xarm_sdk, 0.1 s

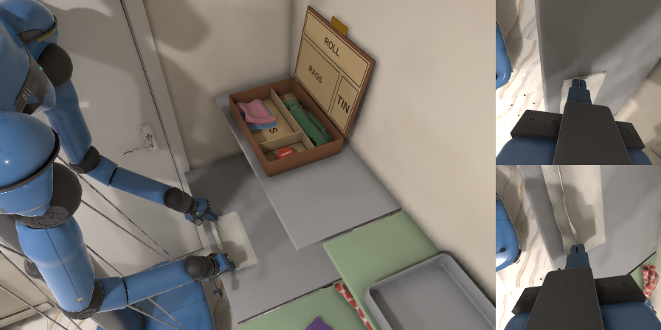R 377 -133 32, 53 21 -82, 84 0 54, 2. L 380 93 25, 55 -8 -83, 84 0 55, 2. Base. Camera 303 -669 1196, 20 63 -75, 93 -36 -5
right.set_servo_cartesian([376.7, -133.1, 31.9, 146.4, -10.1, 96.4])
right.set_gripper_position(16)
left.set_servo_cartesian([380.4, 92.8, 24.7, 146.7, 3.6, 87.7])
left.set_gripper_position(16)
base.move(0.0, 0.0, 0.0)

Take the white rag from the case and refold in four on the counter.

right.set_servo_cartesian([376.8, -133.1, 31.6, 146.4, -10.1, 96.4])
right.set_gripper_position(197)
left.set_servo_cartesian([380.4, 92.7, 25.4, 146.6, 3.6, 87.7])
left.set_gripper_position(197)
base.move(0.0, -0.1, 0.0)
